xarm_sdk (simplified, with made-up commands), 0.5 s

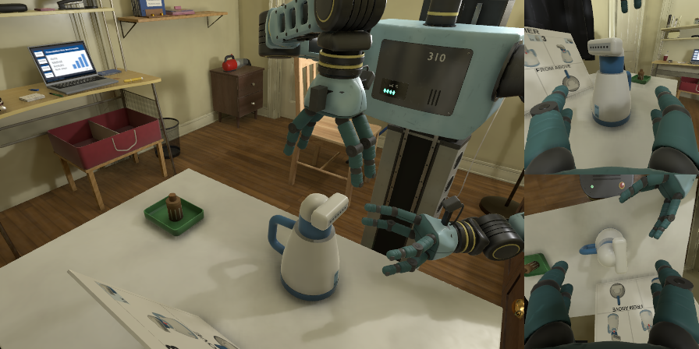R 497 29 286, 1 0 -100, 2 100 0, 112, tips 18 -66 131, 19 66 131, -19 67 131, -19 -66 131. L 410 113 115, 71 -71 0, -71 -71 0, 112, tips 19 66 131, 19 -66 131, -19 -66 131, -19 67 131. Base. Camera 882 264 522, -61 -60 -52, -71 71 1
right.set_servo_cartesian([497.4, 29.5, 285.7, -179.9, 0.4, 178.9])
right.set_gripper_position(850)
right.move_thumb(18.3, -66.3, 130.9)
right.move_index(18.6, 66.4, 131.1)
right.move_middle(-18.6, 66.5, 130.8)
right.move_ring(-18.6, -66.1, 130.7)
left.set_servo_cartesian([409.9, 112.7, 115.5, -110.3, -89.7, -114.7])
left.set_gripper_position(850)
left.move_thumb(18.8, 66.3, 131.2)
left.move_index(18.6, -66.1, 131.2)
left.move_middle(-18.6, -66.4, 131.1)
left.move_ring(-18.6, 66.9, 130.6)
base.move(0.0, 0.0, 0.0)

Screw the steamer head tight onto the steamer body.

finish()
